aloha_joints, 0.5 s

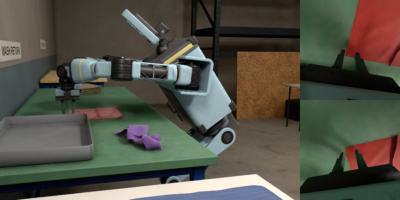R joints 130 18 -98 65 98 -87 -44, 642 -123 29, 0 0 -100, -100 0 0, 32. L joints 131 14 -100 60 -80 86 -46, 650 108 28, -1 -1 -100, -100 0 1, 32. Torso joints 287. Base. Camera 581 1567 339, -22 -96 -17, -97 22 1
[2.287, 0.244, -1.751, 1.039, -1.389, 1.496, -0.795, 0.29, 2.274, 0.309, -1.709, 1.130, 1.702, -1.513, -0.762, 0.29, 0.287, 0.000, 0.000, 0.000]

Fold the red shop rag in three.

[2.278, 0.240, -1.753, 1.031, -1.394, 1.488, -0.799, 0.29, 2.279, 0.302, -1.743, 1.126, 1.719, -1.490, -0.757, 0.29, 0.287, 0.000, 0.000, 0.000]
